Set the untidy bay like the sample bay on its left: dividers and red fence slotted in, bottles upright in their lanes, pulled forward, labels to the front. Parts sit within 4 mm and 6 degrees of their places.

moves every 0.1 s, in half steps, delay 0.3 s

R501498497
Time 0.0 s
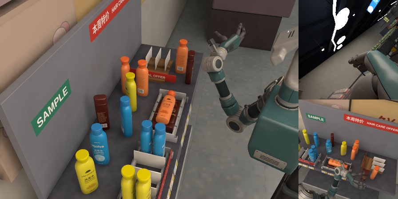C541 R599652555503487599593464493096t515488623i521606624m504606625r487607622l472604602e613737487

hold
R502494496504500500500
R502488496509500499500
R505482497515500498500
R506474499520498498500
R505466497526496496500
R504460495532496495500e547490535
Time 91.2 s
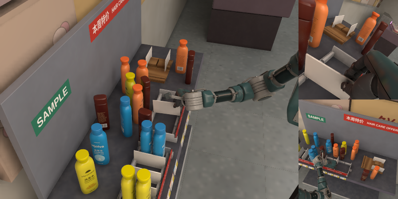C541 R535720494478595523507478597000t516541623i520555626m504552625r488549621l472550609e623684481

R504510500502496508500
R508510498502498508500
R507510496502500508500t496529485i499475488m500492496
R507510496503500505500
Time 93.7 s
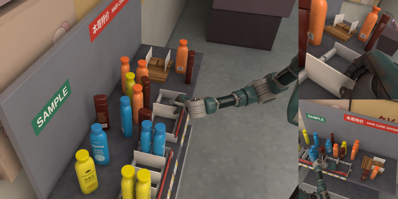C541 R536727494469592525508476597017t515531624i521563626m503562625r488562621l473563609e628686479

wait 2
R501478497t500495501i500505500m500505501r500505500l500505500e497494511
R499456498e496492516
R496432500497490502500t500496500i500504500m500504500e503488528
R491420501491478505500r500501500e514482538
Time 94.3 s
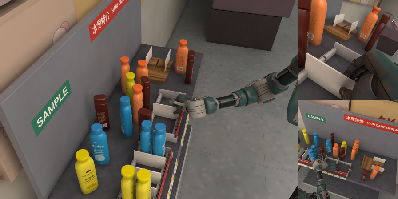C541 R536727494469592525508476597017t515531624i521563626m504562625r488563622l473565609e628686480

R485412502487462510500e528474555
R478412502484450512500e537466566
R474412504482444513500e538458573
R472412503480442514500e537452571
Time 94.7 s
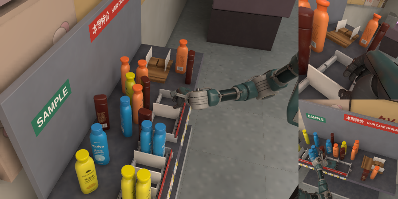C541 R535712494465592518499480598026t515526624i521567626m504567625r488568622l473570609e631682488

R472412503481440516500e534446568
R470414501481440516500e527442565
R472416500482442513500e519440559
R473422502484448512500e511442549
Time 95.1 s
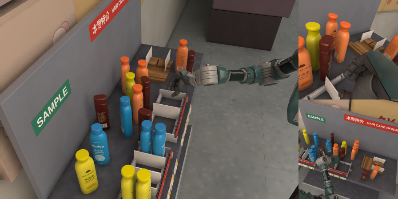C541 R529694493454588490461491592026t515526624i521567626m504567625r488568622l473570609e638673502

R479438501486460511500
R484456500489472509500
R492478498493484504500
hold
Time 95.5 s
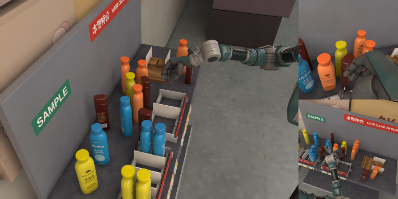C541 R523677493456581462429495571026t515526624i521567626m504567625r488568622l473570609e640661512

hold
hold
hold
hold
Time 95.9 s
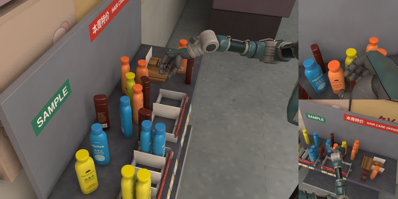C541 R522673493458578454423496564026t515526624i521567626m504567625r488568622l473570609e640659514

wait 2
B501499500
B502495500
B505490500
R502500499 B508483500
B511478500
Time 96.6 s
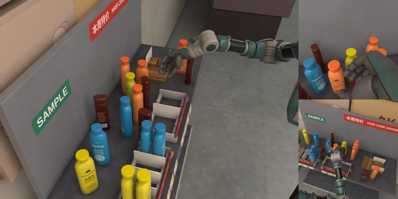C541 R522673493458578454423496564026t515526624i521567626m504567625r488568622l473570609e640659514

B513473500
B515468500
B516464500
B518460500
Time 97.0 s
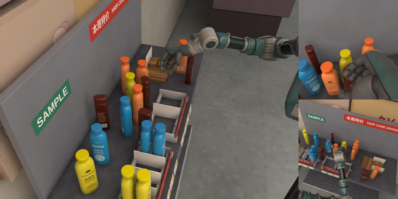C541 R523673503458578454423496564026t515526624i521567626m504567625r488568622l473570609e641659524

B520456500
B522453500
B523450500
B524448500
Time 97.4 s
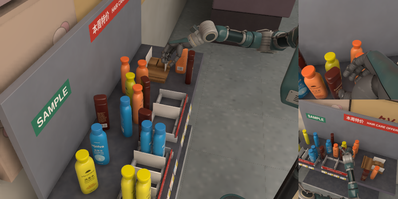C541 R526673520458578454423496564026t515526624i521567626m504567625r488568622l473570609e644659542

B525446500
B526446500
B526446500
B525446500
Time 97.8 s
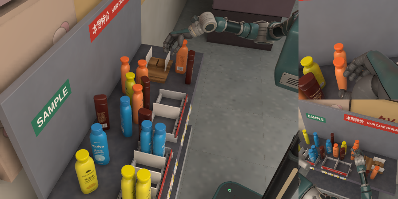C541 R529673544458578454423496564026t515526624i521567626m504567625r488568622l473570609e647659565

B525446500
B524447500
B524449499
B522452499
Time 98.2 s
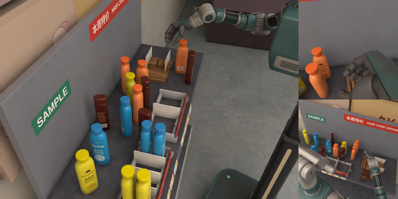C541 R533673569458578454423496564026t515526624i521567626m504567625r488568622l473570609e650659590

B521455500
B519459501
B518463500
B516467500
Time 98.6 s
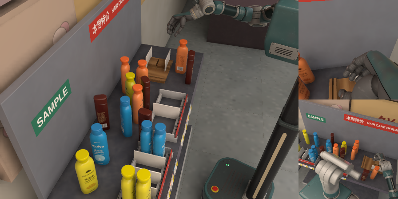C541 R536673591458578454423496564026t515526624i521567626m504567625r488568622l473570609e654659612

B513471500
B511477500
B508482499
B506488500
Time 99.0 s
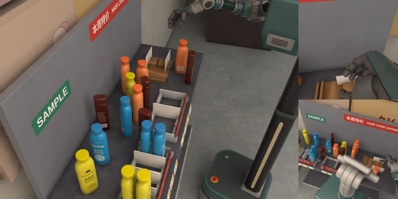C541 R538673607458578454423496564026t515526624i521567626m504567625r488568622l473570609e656659628

B503493500
hold
hold
hold
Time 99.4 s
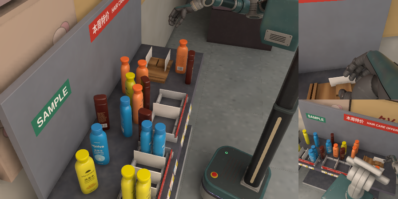C541 R539673613458578454423496564026t515526624i521567626m504567625r488568622l473570609e657659634

hold
hold
R496522498497490502500
R490546494493478504500
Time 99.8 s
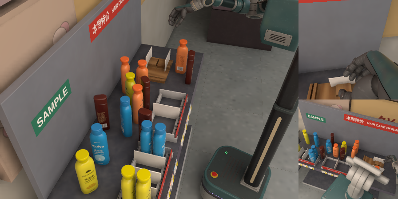C541 R539673613458578454423496564026t515526624i521567626m504567625r488568622l473570609e657659634

R484576496490466506500
R480592498486458508500
R478598499485456509500
R478594499486458511500
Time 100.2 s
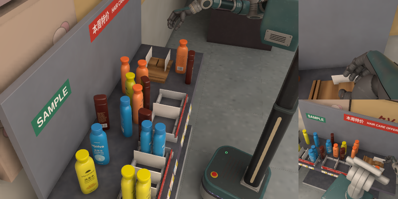C541 R538682612463575445415497552026t515526624i521567626m504567625r488568622l473570609e657660634

R483594494487466510500
R490594492491474508500
R497580490496484505500
R500560493
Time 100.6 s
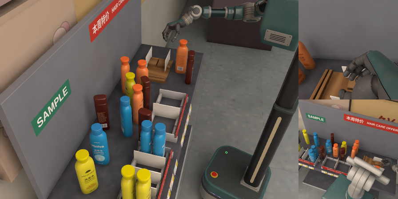C541 R533702613476566429404495527026t515526624i521567626m504567625r488568622l473570609e648666628

R502534496
R503514498
hold
hold
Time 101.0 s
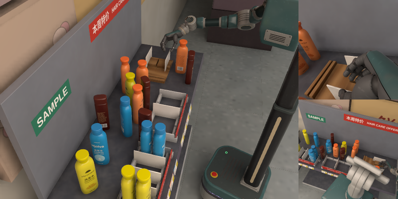C541 R533715612480564426402493520026t515526624i521567626m504567625r488568622l473570609e643671621

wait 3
R501496497
hold
hold
R501498497
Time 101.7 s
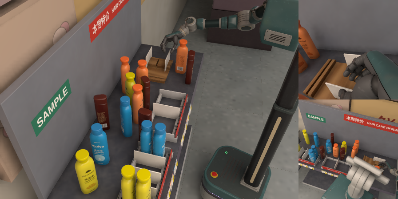C541 R533715612480564426402493521026t515526624i521567626m504567625r488568622l473570609e643671621

hold
R501504497
R504522500501500502500
R507538500
R506542499501500502500
R502534496t500504500i500495500m500497500r500496500l500496500
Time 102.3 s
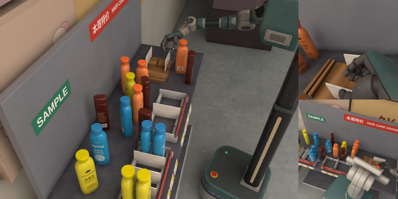C541 R533716612480564426402493521026t515526624i521567626m504567625r488568622l473570609e642671620

R502522496t500505500i500494500m500495500r500495500l500495500
R501510497i500494500r500495500
Rt500504500m500496500r500496500l500496500
Rt500501500i500498499m500499500
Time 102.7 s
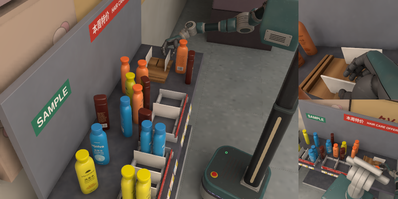C541 R533723613479564427403491521022t515528624i521565626m504566625r488566622l472568609e640673617

Rt500499500i500499500r500499500l500500501
Rt500501500i500499500l500499500
Rt500499500i500500501r500497500l500496500
Rt500504500i500495500m500495500r500495500l500494500
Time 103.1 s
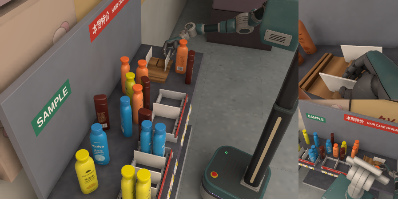C541 R533724613479564427403491521015t515531624i521560625m504562625r488561622l472564609e640673617

Rt500504500i500494500r500495500
Ri500493499m500495500r500495500l500495500
Rt500504500i500494499m500495500r500495500l500494500
Rt500504500m500495500r500495500
Rt500499500i499500500m500495500
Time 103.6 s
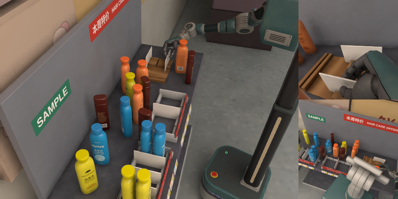C541 R533724613479565427403491521007t515535624i521556626m504558625r488556622l472558609e640673617

Rt500504498i499498499m500500499r500496500l500497500
Rt501510497i499494498m500500499
Rt501517494i500491497m500498498r500497499
R502492496t501517494i500491496r501496498
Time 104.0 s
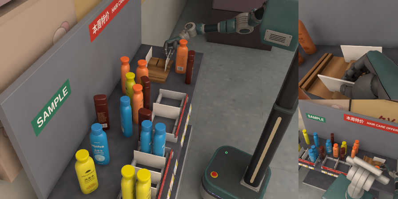C541 R533724613479565427403491521002t515535625i521553626m504553625r487552622l472553609e640673617

R502476496i499490496m500497499l500499500
R502456499501502502500
R502438499501504502500
R502422499500508500500
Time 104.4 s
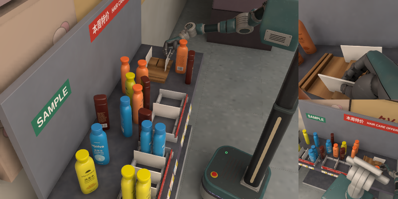C541 R534723613479565427403492521000t516538624i521552625m504552624r487551622l472551609e641673617

R502406499500518500500i500489496r500498499e546470545
R505396497502528499500
R509392495502532499500
R508388490500532500500
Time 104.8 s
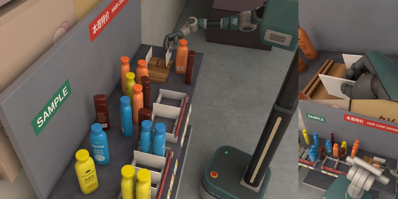C541 R534710613475565428404491525000t516538624i520553626m504552624r488549622l472550609e649669624

R506388490497532499500
R506392490499532498500
R505396492499532498500
R506406494500530500500
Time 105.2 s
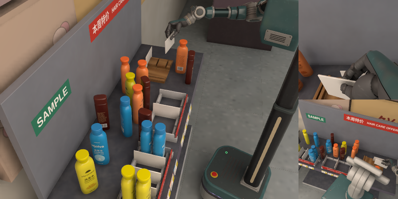C541 R535688612461566436411492545000t516538624i521553626m504552624r487549622l472550609e658660634

R506428494500522500500
R504450495500514500500
R501476497
R501492497500502500500
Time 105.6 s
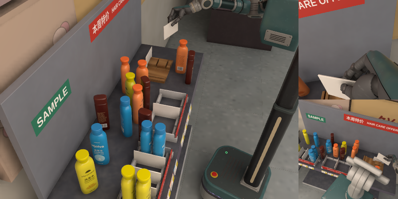C541 R536668611449566445423492563000t516538624i521553626m504552624r487549622l472550609e658659634

hold
hold
Rt500515495i499488495
hold
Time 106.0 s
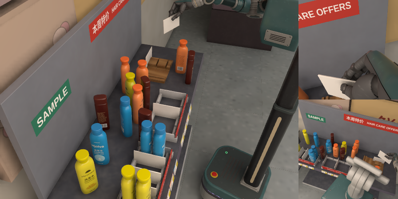C541 R536664612447566448426492566000t516538624i521553626m504552624r487549622l472550609e658659634

R501502495
hold
hold
R500498496
hold
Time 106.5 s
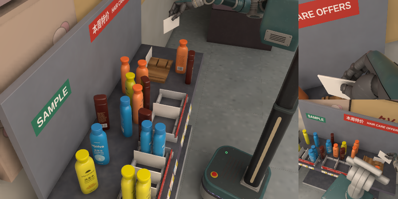C541 R536664611447566447425492566000t516538624i522552626m504552624r487550622l472550609e658659634

hold
B498503500
B494511500
B489521500
B484530500
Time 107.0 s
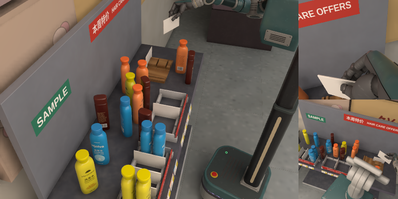C541 R536664611447566447425493566000t516538624i522552626m504552624r487550622l472550609e658659634

B479539500
B475547499
B472553499
R501500497 B470557499
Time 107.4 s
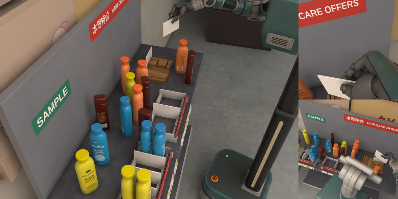C541 R535664598447566447425492566000t516538624i522552626m504552624r487550622l472550609e656659621

B468560500
B467561500
B467561500
B468560499
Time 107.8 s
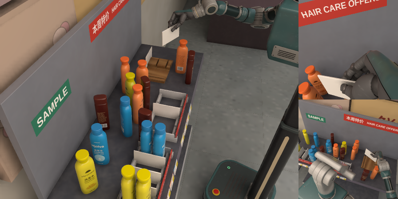C541 R533664572447566448426492566000t516538624i522552626m504552624r487550622l472550609e654659595

B470557499
B473552500
B476546500
B479539500
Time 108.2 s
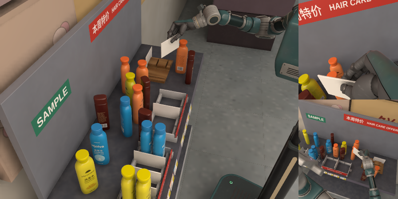C541 R530664544446566448426492567000t516538624i522552626m504552624r487550622l472550609e652659566

B484530499
B489521500
Ri498487495r501497499 B494511500
hold
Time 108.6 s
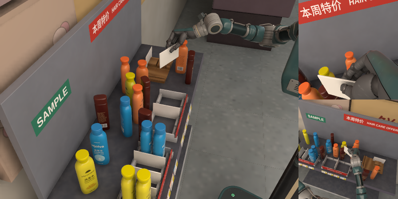C541 R528664524446566448426492567000t516538624i522552626m504552624r487550622l472550609e650659547

hold
hold
hold
hold
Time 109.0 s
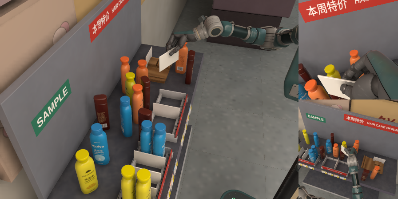C541 R528664522446566448426493567000t516538624i521552626m504552624r488550622l472550609e650659544

hold
hold
hold
hold
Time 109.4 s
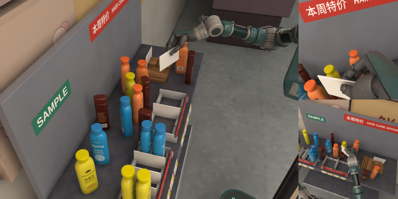C541 R528664522446566448426492567000t516538624i521552626m504552624r488550622l472550609e650659544

R505520492500514500500
R506546487502530499500
R510572478501548497500
R510586478501562497500
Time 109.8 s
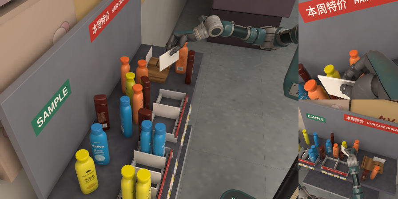C541 R528665522445566450428492569000t516538624i521552626m504552624r488550622l472550609e650661543

R511598475502570496500
R511600475502572496500e476586379
R512602474502572496500e471570378
R511600475503570498500e465554381
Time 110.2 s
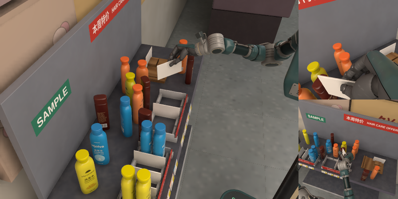C541 R529682519431568475460493592000t516538624i521552626m504552624r488550622l472550609e649679525

R508600474503560498500e465538395
R505596478503548498500e468522416
R503580486502528499500e481510449
R503558493500512500500e493504476
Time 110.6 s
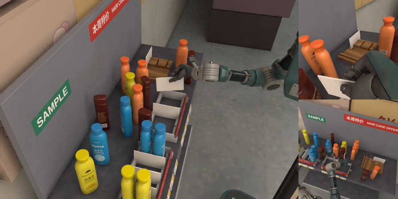C541 R531703516429569510507493599000t516538624i521552626m504552624r488550622l472550609e642691502

R502530499
hold
hold
hold
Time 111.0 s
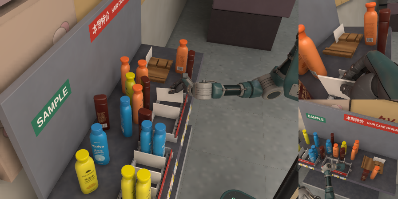C541 R531716516431569520520492598000t516538624i521552626m504552624r488550622l472550609e640692495

hold
hold
R500498500
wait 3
R502500496502502499500
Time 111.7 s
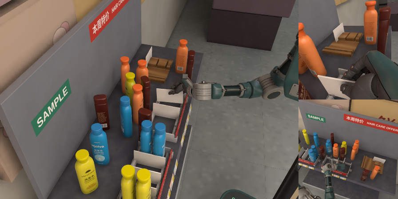C541 R531716516431570519520493598000t516538624i521552626m504552624r488550622l472550609e640692495

R501506495504504500500
R500510493507504500500
R499510491505504501500
R503508493
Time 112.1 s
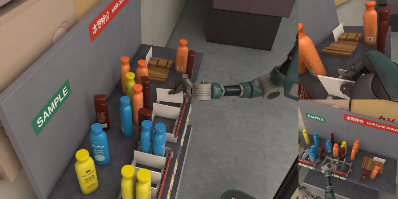C541 R531717516431570521521491597000t516538624i521552626m504552624r488550622l472550609e640692494

R502508496502502499500
R502508499502504499500
R500508500500504500500
R497508499
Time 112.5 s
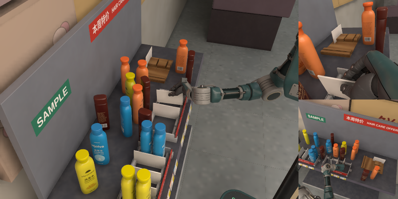C541 R532719515432569525523489597000t516538624i521552626m504552624r488550622l472550609e639692493

R496508498501498502500
R499508498501496506500
R506512499502496508500
R507512496502498508500
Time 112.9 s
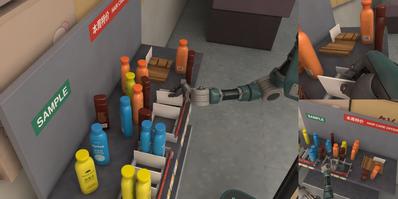C541 R531721516432569525525489596000t516538624i521552626m504552624r488550622l472550609e638692492

R508510493502500508500
R506506494502500508500
hold
hold
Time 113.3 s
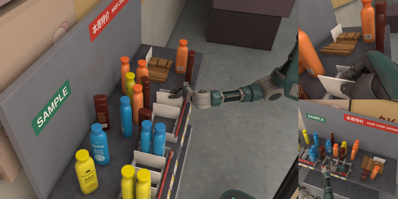C541 R532723515428564525524489596000t516538624i521552626m504552624r488550622l472550609e641693492

hold
R501506497
R501512497
R501514497
R502510499t501511497i499490496m500499500
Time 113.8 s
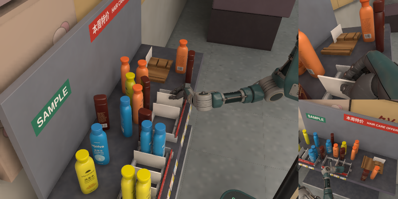C541 R532724515426563526524489596000t516538624i521552626m504552624r488550622l472550609e642693492

Rt500504499i499497499r500499500
Rt500499500i500501500m500501500r500501500l500501500
Ri500502500m500502500r500502500l500502500
Rt500498500i500502500m500503500r500503500l500503500
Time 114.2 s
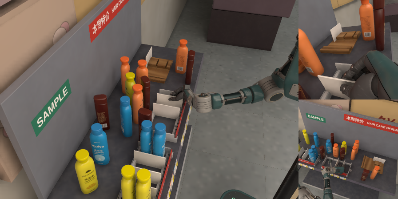C541 R532726516426563526524489596000t516537624i521552626m504552625r488549622l472550609e642693492

Rt500498500i500502500m500503500r500503500l500503500
Rt500494500i500507500m500506500r500507500l499507500
Ri500509500m500508501r500508499l500512500
Rt500497500r500508499l500509500
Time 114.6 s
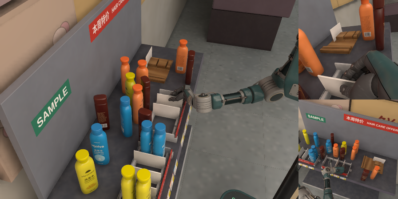C541 R532726516426563526524489596004t516535625i521554626m504554625r488552622l472552609e642693492

Rr500506500l500507500
Rl500503500
Rt499501500
Rr500501500
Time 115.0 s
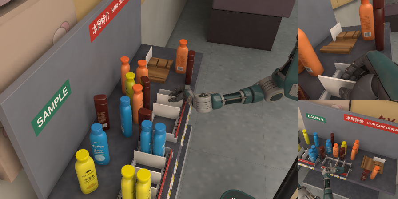C541 R532726516426563526524489596017t516530625i521563626m504562625r488560621l472563609e642693492

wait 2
R501478497t500495500i500504500m500505500r500505500l500504500
R499456498502500499500l500505500
R496440500502492496500e503496524
R490436506503480493500e506490541
